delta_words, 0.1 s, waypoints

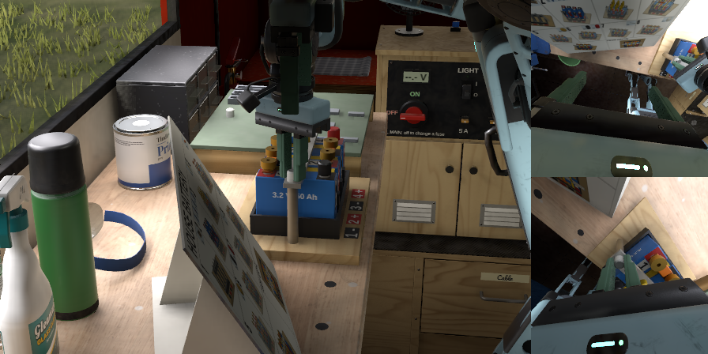R 34 523 1273, 0 100 -1, -77 1 63, 17. L 35 325 1060, 0 100 0, 17 0 99, 110. Base. Camera 669, -1 39 92, 100 2 0

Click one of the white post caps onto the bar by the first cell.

R up 4 tipaway 1 close 17 L left 1 up 1 tipaway 0 B500500500
